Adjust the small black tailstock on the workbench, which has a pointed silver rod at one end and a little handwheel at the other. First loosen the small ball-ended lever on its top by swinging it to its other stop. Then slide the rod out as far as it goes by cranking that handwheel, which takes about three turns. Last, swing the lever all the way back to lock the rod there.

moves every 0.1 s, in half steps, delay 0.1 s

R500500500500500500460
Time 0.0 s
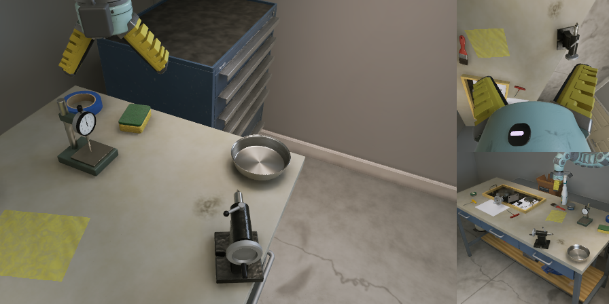C541 R468567368506600494600494505087e436525398

R509496496502506496460
R523492491505516494460
R537488486507524490500
R547486484509530487460
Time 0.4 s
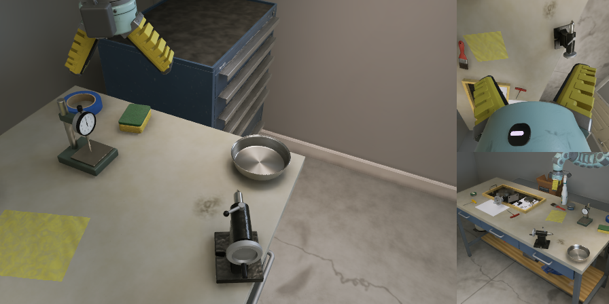C541 R473566367510599497599490494080e440524396

R553484480509532487460
R551484480511532488460
R550482481512532486461
R549482480510534485500
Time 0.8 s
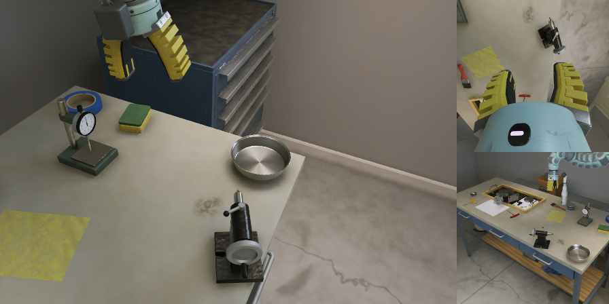C541 R484562362520598502593481470049e450520393

R550484481509534487500
R551484480509532487500
R551484480510532485500
R549482480510534485500
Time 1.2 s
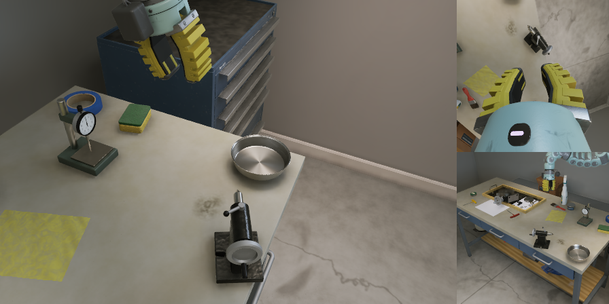C541 R495558358531595503580475446028e459516392

R549482480509532487500
R544486480508530489500
R537488486506524489500e531474501
R528492490505518491500e521480502
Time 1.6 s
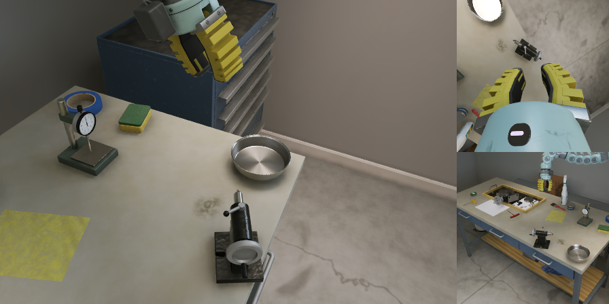C541 R504555354541591502564473428028e467510391

R517494493503512495500
hold
hold
hold
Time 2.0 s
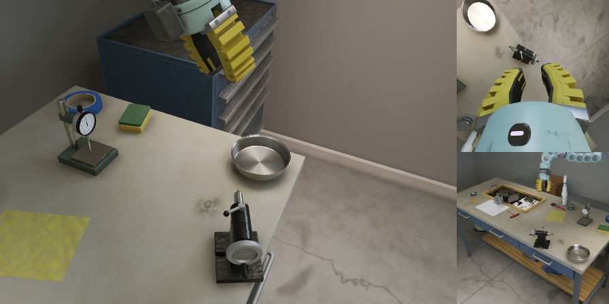C541 R507554353543590501560472425028e468509391

R500502500
R500508500e500508500
R500520500e501520498
R500530500e501530498
R500538500e500538500
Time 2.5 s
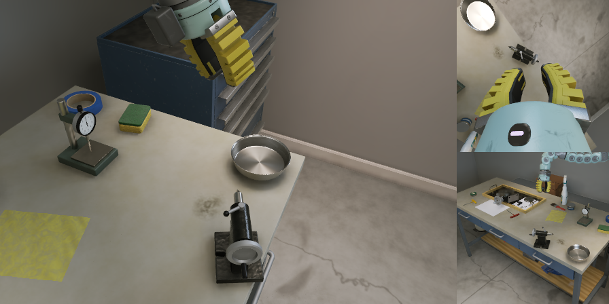C541 R507558353543590501560472425028e468513391

R500546500e500544500
R500550500e500546500
R500548500e500546500
R500546500e500546500
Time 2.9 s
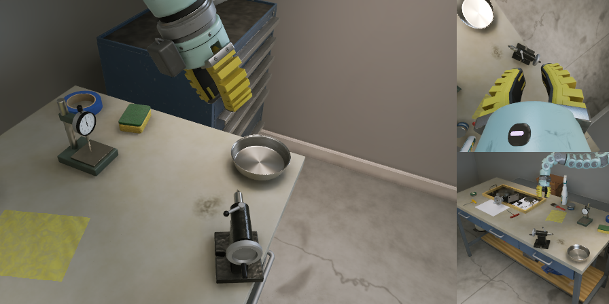C541 R507568353543590501560472425028e468523391

R500544500e500544500
R500542500e500542500
R500542500e500542500
R500544500e500544500
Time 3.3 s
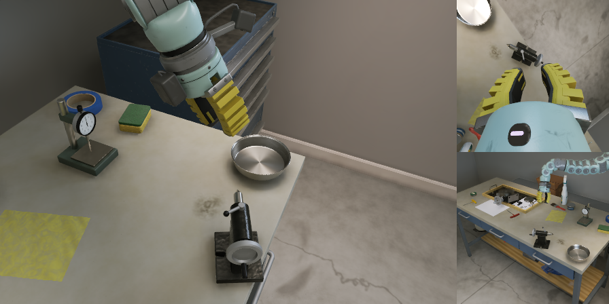C541 R507577353543590501560472425028e468532391

R500544500e500544500
R500542500e500542500
R500542500e500542500
R499542502e500544500
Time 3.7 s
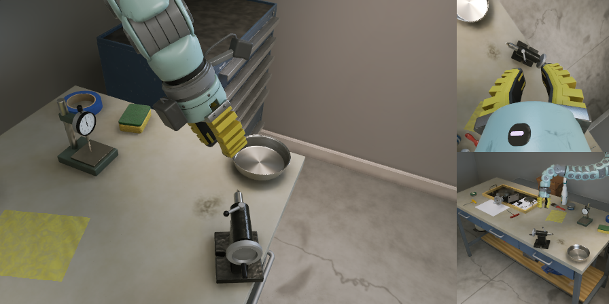C541 R507587353543590501560472425028e468542391

R499544502e500544500
R500540500e500540500
R500538500e501538498
R500536500e500536500
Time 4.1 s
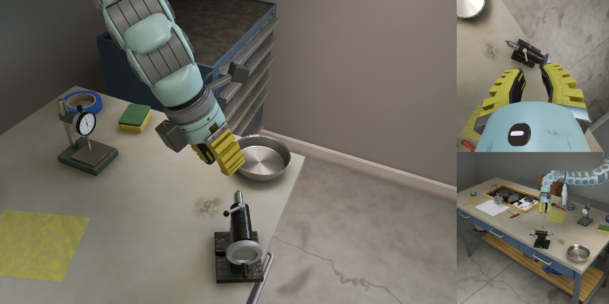C541 R507596353543590501560472425028e468550391

R500534500e500534500
R500534500e501534498
R500532500e500532500
R500532500e500532500
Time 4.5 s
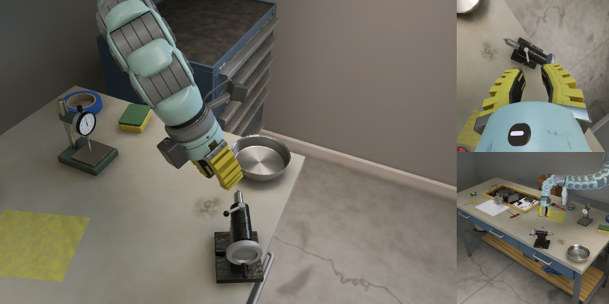C541 R507603353543590501560472425028e468558391

R502532501e500534500
R500532500e500532500
R500532500e500532500
R500528500e500530500
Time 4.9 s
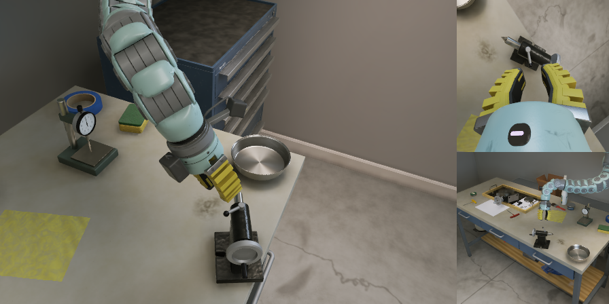C541 R507610353543590501560472425028e468565391

R500522500e503526499
R500512500e503518499
hold
hold
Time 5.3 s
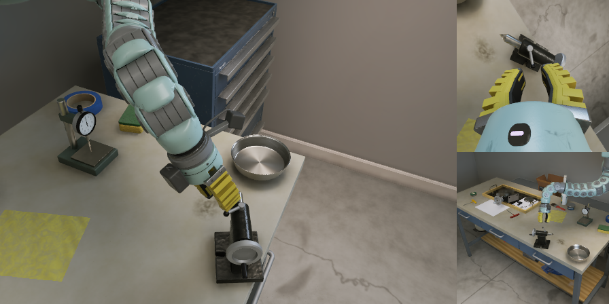C541 R507614354543590501560472425028e468569391

hold
hold
hold
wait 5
R509518500
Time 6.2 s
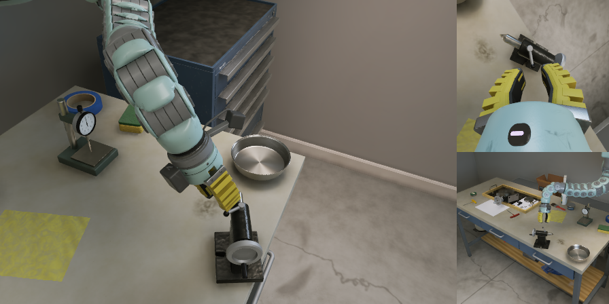C541 R507614354543590501560472425028e468569391

R515536501500502500500
R516542504
R514538503
R515530501
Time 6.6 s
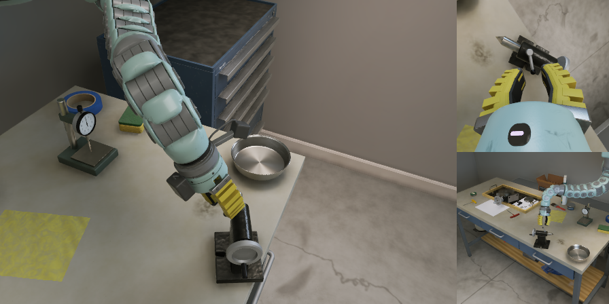C541 R510621354543590501559473424028e471572391

R513526500
R511520501
R505514498
hold
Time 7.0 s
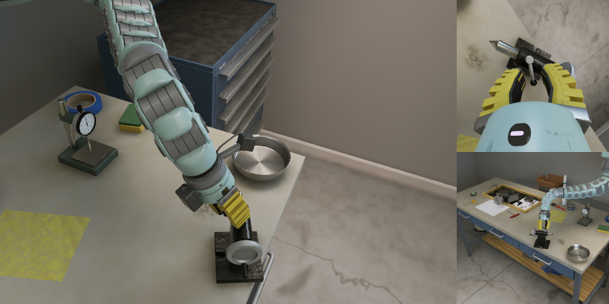C541 R512626354543590501559473424028e472573390

hold
hold
hold
R500500500500500500472
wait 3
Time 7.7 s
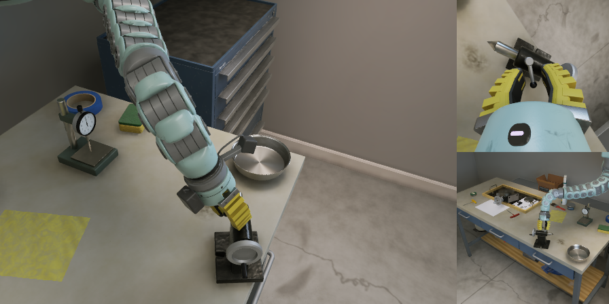C541 R513626354543590501559472424028e472573390

hold
R500500500500502500500
R499500502502512501500
R499502502504522502500
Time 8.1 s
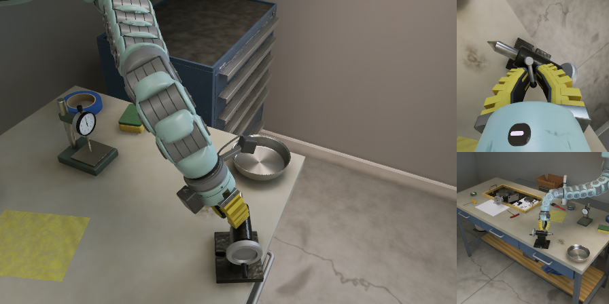C541 R512627354543590500558473423007e473573391

R498502504505530503500
R498502504505534503500e512490524
R499502502505538503500
R499500502505538503500
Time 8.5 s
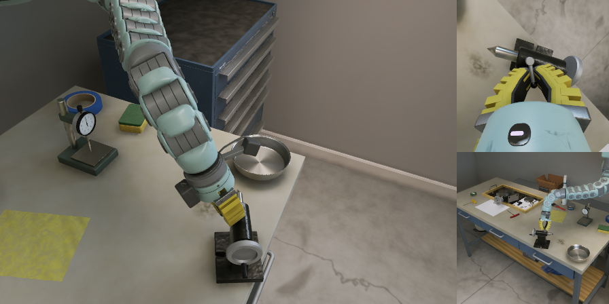C541 R512627355541591495541477412005e475572395

R499500502505540503500
R499500502507540504500
R499500502507538504500
R498500504508538502500
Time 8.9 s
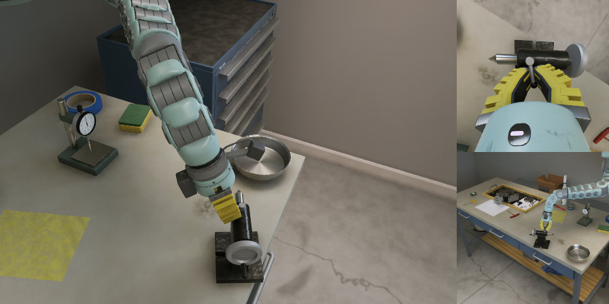C541 R511627357537593490517483403005e478568399

R498500504509540500500
R498500504509540500500
R500500504507538499500
R500500504507538499500
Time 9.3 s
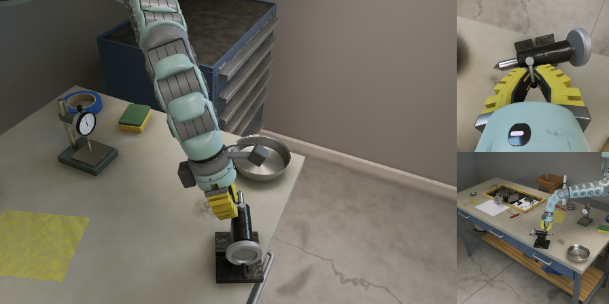C541 R511627358534593487490490401005e480565402

R500500504507538499500
R501500503507538499500
R501500503508538497500
R501498503508540497500
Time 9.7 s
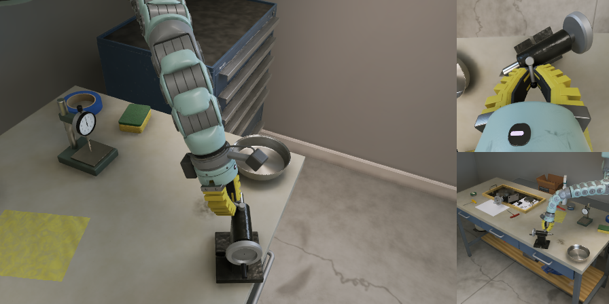C541 R512627360531594484465496407005e482563404

R503498504505540498500
R503498504503538499500
R502498501500532500500
R502496501500526500500
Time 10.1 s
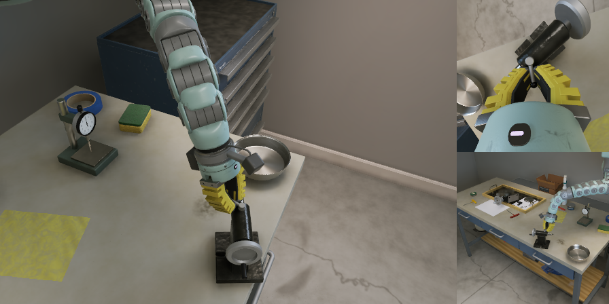C541 R512627361528594480441500419006e484563408

R502496501500518500500e506488505
hold
hold
hold
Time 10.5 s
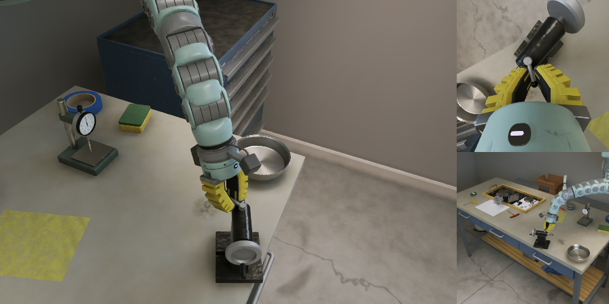C541 R513627362526594478435500424006e484561408

hold
R498500499
Re502492496
hold
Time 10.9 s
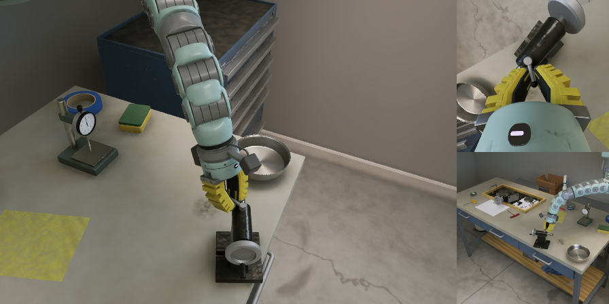C541 R513627362526594478435500424006e484560408

R498498499e502488496
Re502492496
Re501492498
hold
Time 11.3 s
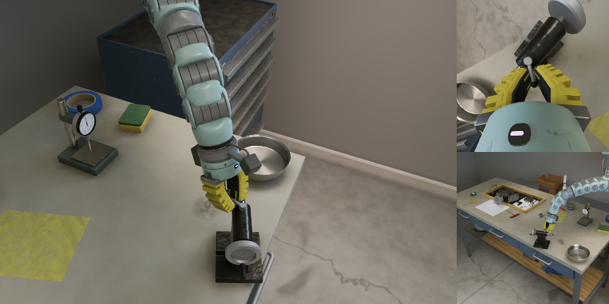C541 R513627362526594478435500424006e485558407

hold
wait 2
Re499516506
hold
Re493538517
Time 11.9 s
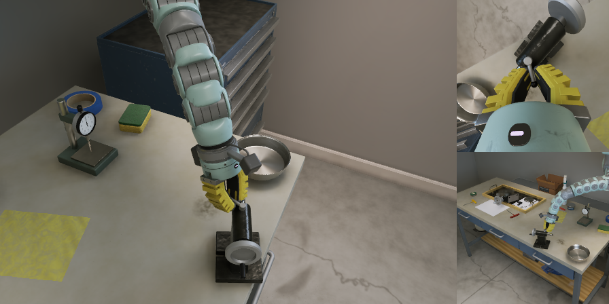C541 R513627362526594478435500424006e484558407

Re489550521
R499500497e489544512
R497500496e486534504
Re486528502
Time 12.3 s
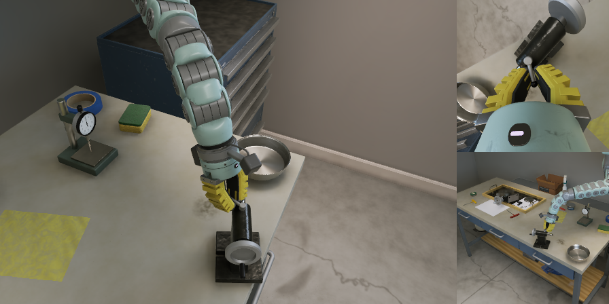C541 R513627362526594478435500424006e482568410

Re483526498
R497498496e480526494
Re482524491
Re481522490
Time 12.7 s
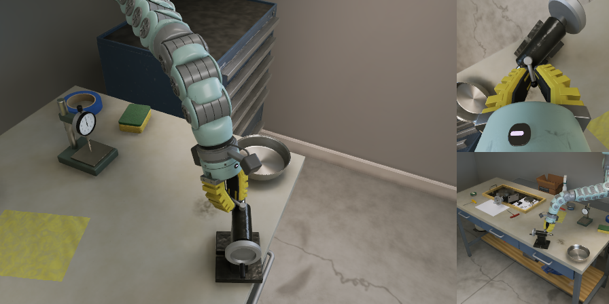C541 R513627362526594478435500424006e478573409

Re478520491
R499500497e480522487
Re482520486
Re486516488
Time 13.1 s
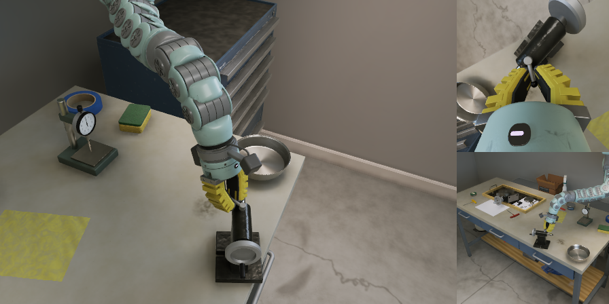C541 R513627362526594478435500424006e474578406

Re489516487
R498500499
Re496512491
hold
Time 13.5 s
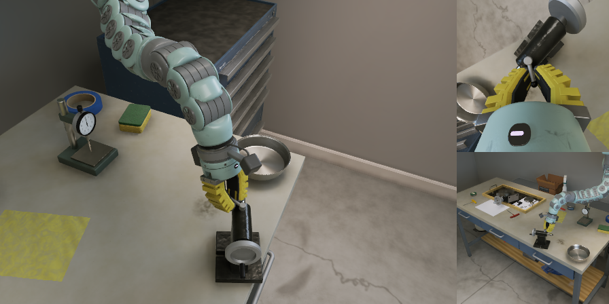C541 R513627362526594477435500424006e471581404

hold
R498498499501504498500
R494498503503506499500
R487498511503508499500
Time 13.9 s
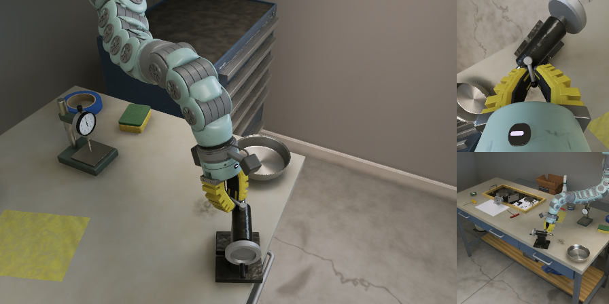C541 R513627362527594478435501424006e470582404

R481498528504510497500
R474498541505510498500
R478496547506510497500
R480498555507512495500
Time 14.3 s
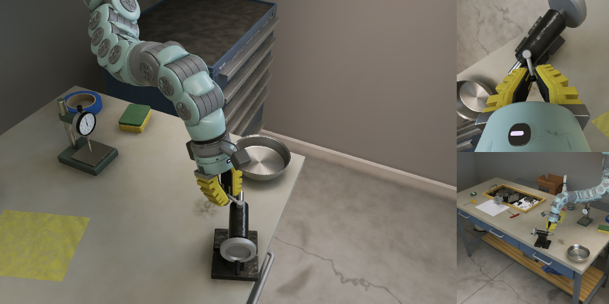C541 R509627367527594478430503428004e461585404

R481498553506514497500
R487498550506514497500
R489496555507514495500
R487496559507514495500
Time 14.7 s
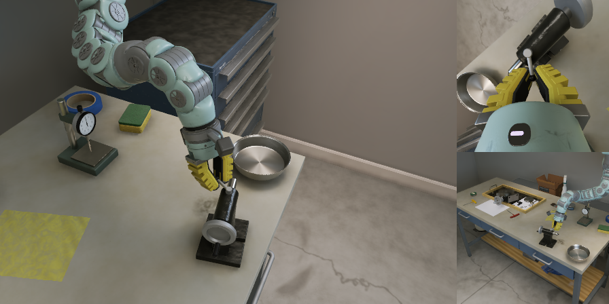C541 R505627377527594479423508436003e453587407

R491494552505514494500
R494492551505514494500
R496492546505512496500
R500490530500508496500
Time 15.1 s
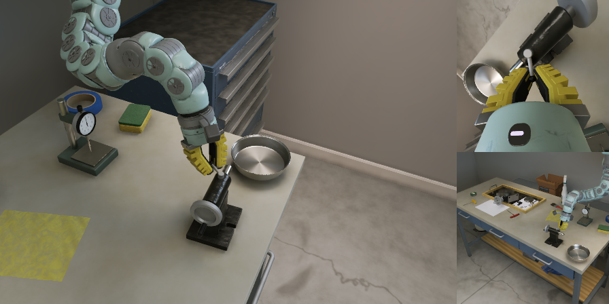C541 R502628388528594479417513445003e449590410

R502488513
R504488509
hold
hold
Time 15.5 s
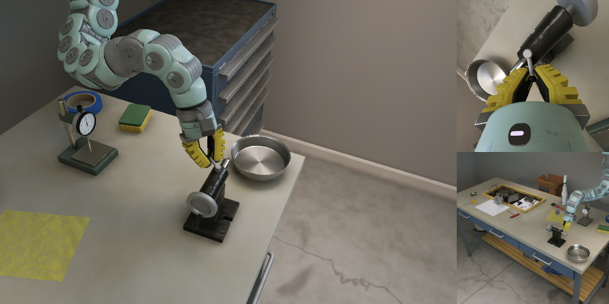C541 R501628390528593478416514448002e448590411

R503498499500500500500
hold
hold
hold
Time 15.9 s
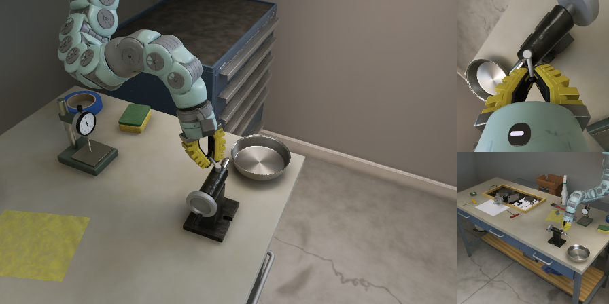C541 R502628390528594479416514448002e448590411

R502496501498500499513
hold
hold
hold
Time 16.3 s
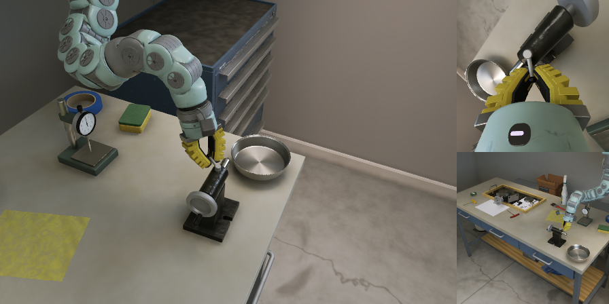C541 R502628390528593478416513448002e448590411

hold
hold
hold
hold
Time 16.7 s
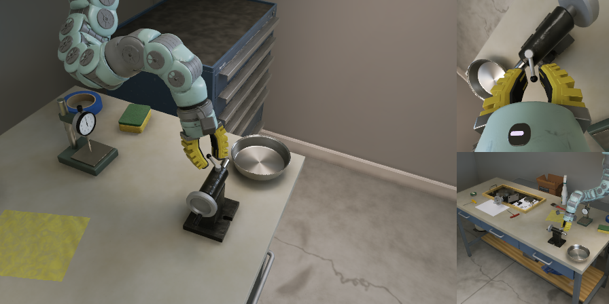C541 R502627390529593478416514448021e448590411

R494470503506508497509e491478486
R488440505513516493500e484456474
R481432488517524493500e482446466
R476438472519528494500e481446463
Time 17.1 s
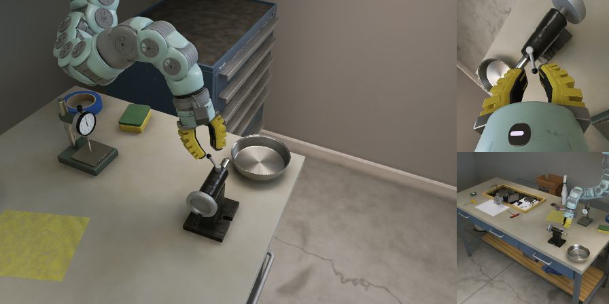C541 R499618390530594482411520458024e446583406

R473442457522530493500e482454461
R474444450522530493500e487462464
R475448449519530494500e490462468
R478458448519530494500
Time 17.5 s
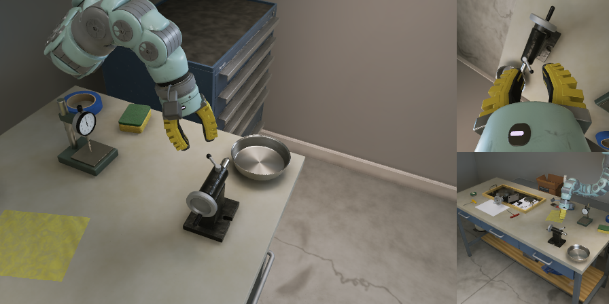C541 R494606380532594489406530482032e442574399

R485494447520532492500
R491534448519530494500
R496562448519530494500
R497572446517530493500
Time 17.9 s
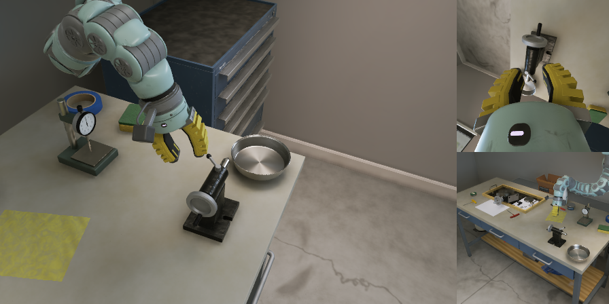C541 R491610369535593496407536510032e444575395

R495574450514528494500
R496566453512524495500
R497552462511520497500
R501540473508516497500e527502496
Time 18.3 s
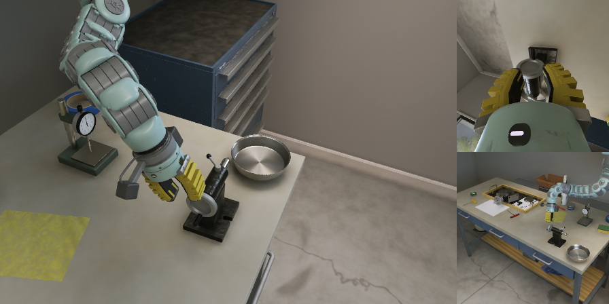C541 R491624359539592500412537531032e449580394

R498524487
hold
R498502499
hold
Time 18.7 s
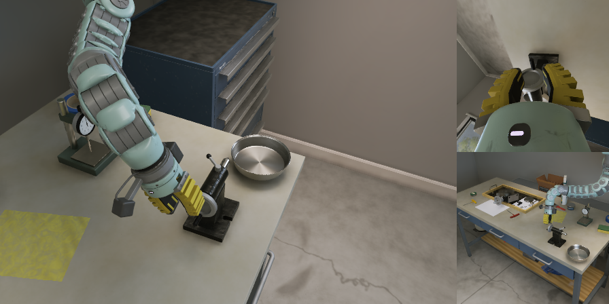C541 R490627357540592501414537534032e451580394

R503504499
R508520502
R516536504497498501500
R520542504
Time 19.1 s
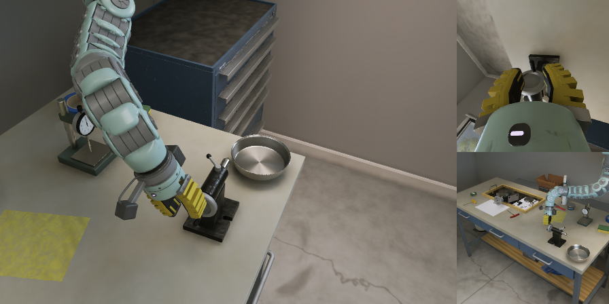C541 R492631357539592500413537534032e453582394

R520538501
R514532498
R510530498
R506522497
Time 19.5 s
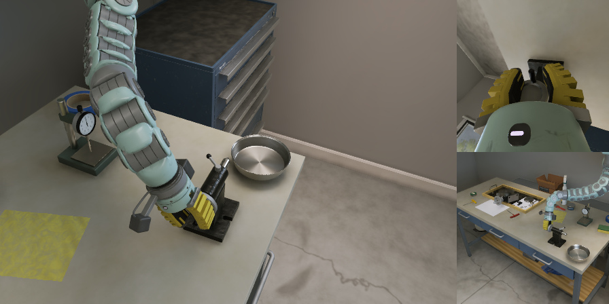C541 R496638357540592500413537533032e458584394

R505514498
R503506499
hold
R498500499
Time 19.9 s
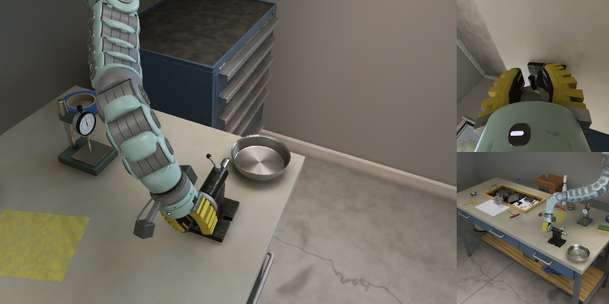C541 R496640357540592500413537533032e459585394

hold
R502500501500500500483
hold
hold
hold
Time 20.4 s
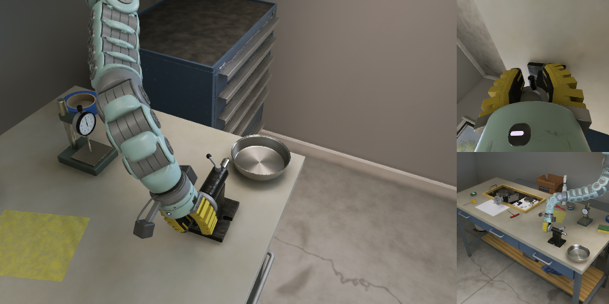C541 R497640357539592500413537533029e459585394

hold
hold
R498500499
R487510502
